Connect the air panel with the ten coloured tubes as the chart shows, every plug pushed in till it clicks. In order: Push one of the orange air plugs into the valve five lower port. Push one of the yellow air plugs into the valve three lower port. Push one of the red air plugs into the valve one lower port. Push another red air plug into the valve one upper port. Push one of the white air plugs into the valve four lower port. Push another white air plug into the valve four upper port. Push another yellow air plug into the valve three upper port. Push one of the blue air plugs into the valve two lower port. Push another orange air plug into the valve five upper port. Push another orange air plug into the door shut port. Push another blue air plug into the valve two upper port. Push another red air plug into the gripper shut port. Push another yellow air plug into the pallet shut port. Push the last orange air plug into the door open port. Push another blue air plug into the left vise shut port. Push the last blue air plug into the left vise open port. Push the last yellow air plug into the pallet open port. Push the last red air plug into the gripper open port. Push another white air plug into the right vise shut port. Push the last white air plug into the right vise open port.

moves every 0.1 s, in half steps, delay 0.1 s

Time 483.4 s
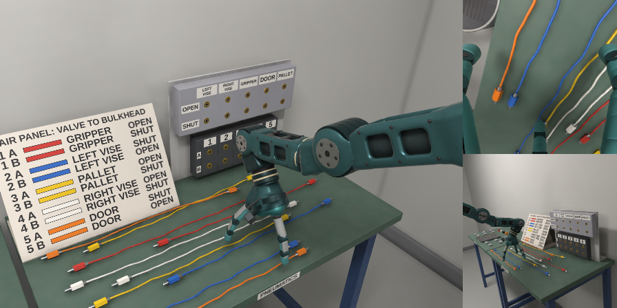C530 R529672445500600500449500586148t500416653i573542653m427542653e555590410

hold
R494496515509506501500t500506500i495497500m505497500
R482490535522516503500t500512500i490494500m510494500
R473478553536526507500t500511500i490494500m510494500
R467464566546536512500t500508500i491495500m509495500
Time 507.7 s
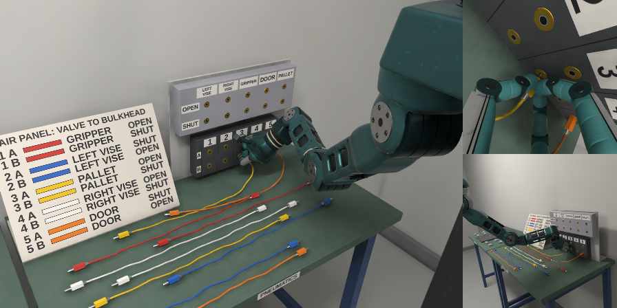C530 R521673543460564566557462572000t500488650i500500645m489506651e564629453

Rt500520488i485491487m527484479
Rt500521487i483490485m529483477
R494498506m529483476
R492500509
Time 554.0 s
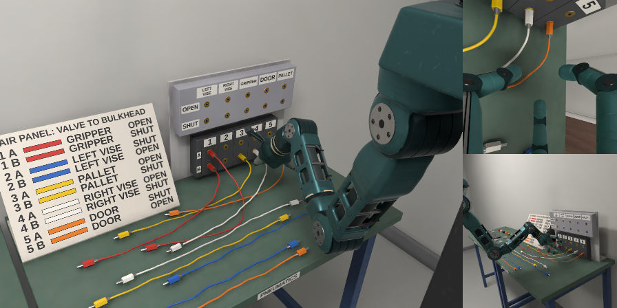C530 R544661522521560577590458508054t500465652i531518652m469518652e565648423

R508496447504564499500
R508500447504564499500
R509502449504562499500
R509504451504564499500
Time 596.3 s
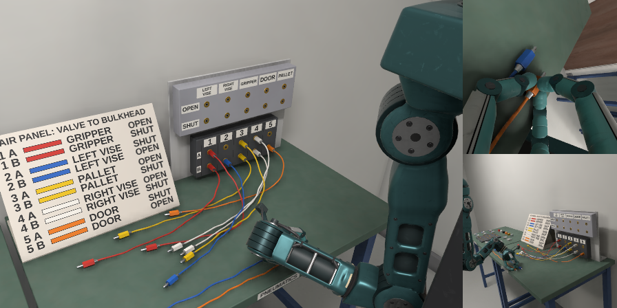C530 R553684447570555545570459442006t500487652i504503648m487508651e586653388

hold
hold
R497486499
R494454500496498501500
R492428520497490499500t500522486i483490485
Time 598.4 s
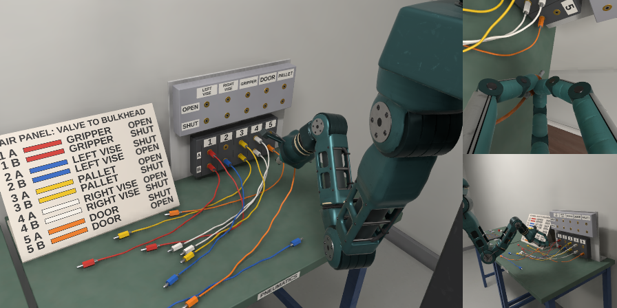C530 R552648510504555583579448531000t500489651i500500646m489506651e569651415

R500498630498454494500
R501502626498458494500
R499504620498460494500
R496518604499466496500
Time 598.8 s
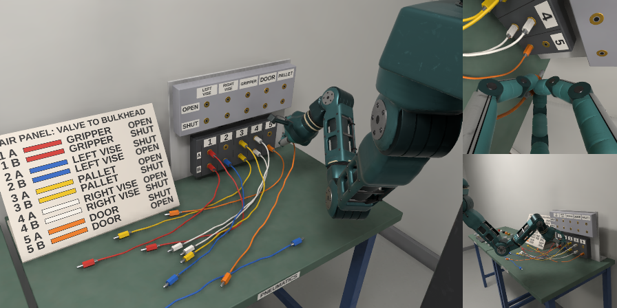C530 R552647537480557579563446556000t500489651i500500646m489506651e573639441

R489534583499476498500
R484550556499486498500
R480558536
R480552523499500498500
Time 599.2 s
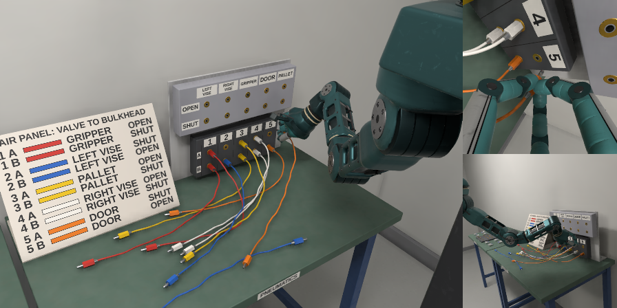C530 R550655553468558575553446565000t500489651i500500646m489506651e575626456

R483532518
R489516510
Rt500519489i487493489m524486481
Rt500515492i491495493m521488485
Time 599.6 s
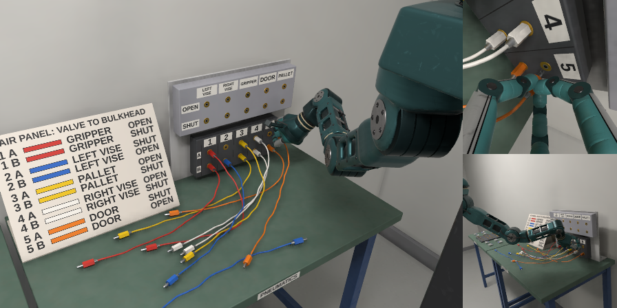C530 R547661556468558575553445565000t500489651i500500646m489506651e574623459

hold
hold
R498500501
hold
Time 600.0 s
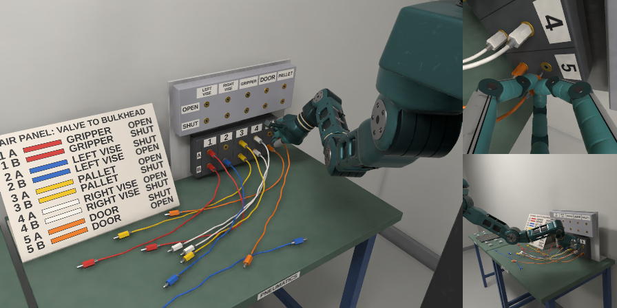C530 R547661556468559575553445565000t500488651i500500646m489506651e574623459

hold
hold
hold
R497498503497504497500
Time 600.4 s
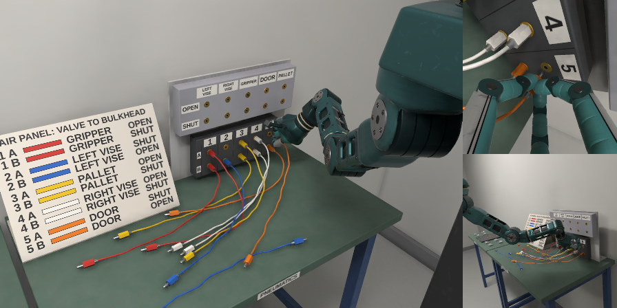C530 R547661556468559575553445565000t500488651i500500646m489506651e574623459

R494496506492506494500
R490496509494506494500
R492500509497504497500
R492500509
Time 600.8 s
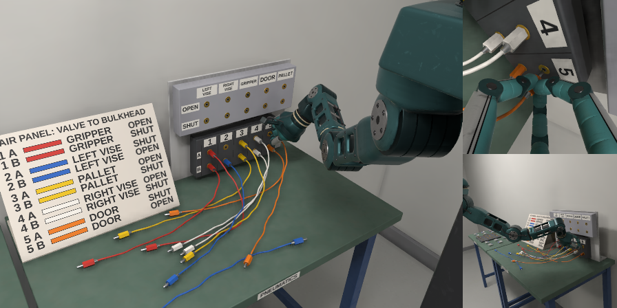C530 R546660558473562574553446565000t500488651i500500646m489506651e572620461

R494500508
R496498508
hold
Rt500518490i488493490m524486482
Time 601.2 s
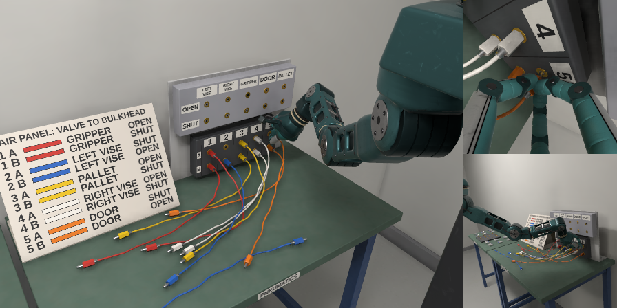C530 R545660559473563573553446565000t500488651i500500646m489506651e571618462

Rt500520488i485492487m527485478
Rt500522486i483490484m529483475
hold
Rt500523486i483490485m528484478
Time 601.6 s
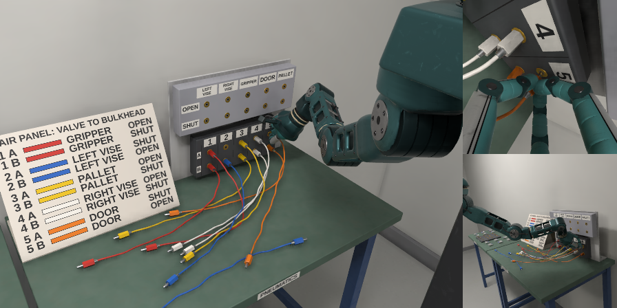C530 R545660559473563573553446565000t500489651i500500646m489506651e571618463

hold
hold
R495500504
R492502509
R489502512
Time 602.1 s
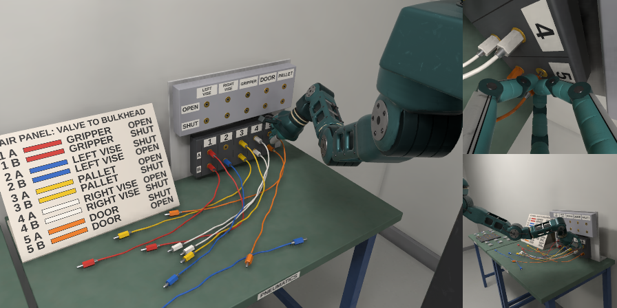C530 R545660559474563573554446565000t500489651i500500646m489506651e571618463

R489502512
R488500514
R486500515
R485502518
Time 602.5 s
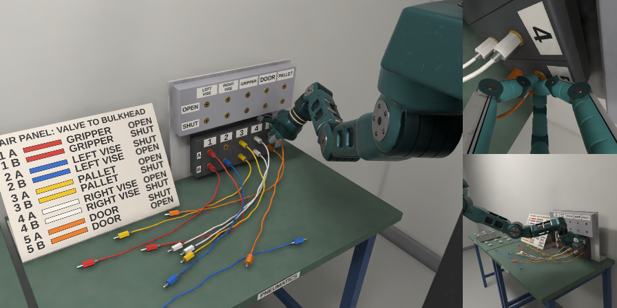C530 R544660560474563573554446565000t500489651i499499645m489506651e570615464

R483502520
R483502520
R485504518
R485504518
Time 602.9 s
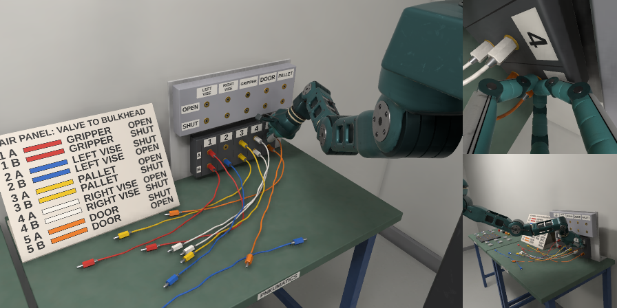C530 R543660562474563573554447565000t500489651i499499645m489506651e570612466

hold
hold
R491504511t500520488i488493489m524486481
R496504506t500503496i505503500m508495493
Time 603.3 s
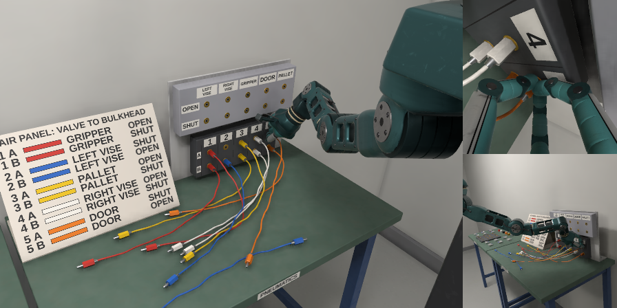C530 R543660562474563573554447565001t500489651i498499645m489506651e570611467

R498504501t500484501i525514507m488507500
R501504496t500478502i531518508m481511502
R503500491t500476503i536521510m479512503
R505492490t500489501i536521507m487507502
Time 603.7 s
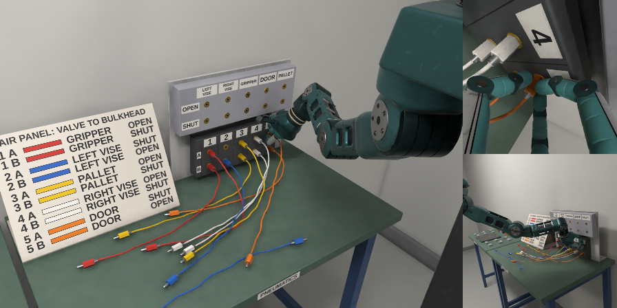C530 R544662561473563573554447566020t500475652i506503645m480511651e570615464

R513484477t500497500i534520505m496502500
R525478460500498500500t500501500i529517503
R534478443497494499500i521512501
R539480433497490499500t500501500i502501500
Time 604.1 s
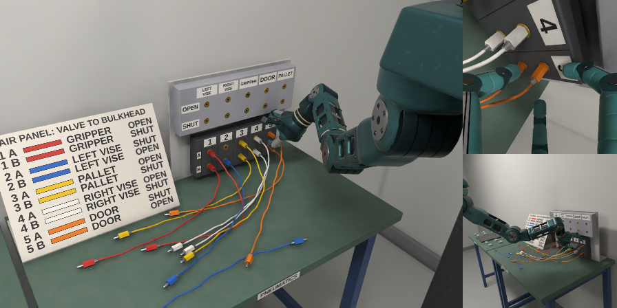C530 R547659555473562574553446565062t500464653i540523653m469518652e573623459

R533484433500486500500i487493500
R523490442500484500500i484491500
R510498465500488500500i488493500
R503502489
